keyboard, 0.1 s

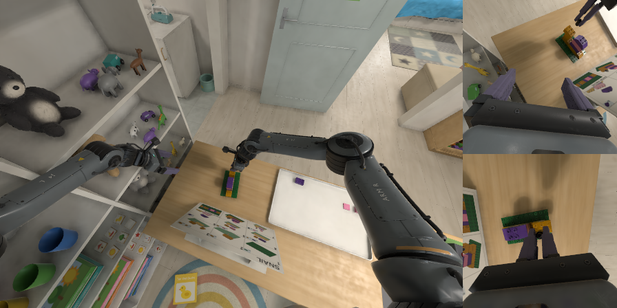R 11 766 352, -29 95 5, 18 0 98, 14. L -283 656 327, 49 83 27, 53 -4 -85, 94. Base. Camera 891, 0 87 50, 100 0 0

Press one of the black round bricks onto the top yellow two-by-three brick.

R> a4 f3 w2 x14
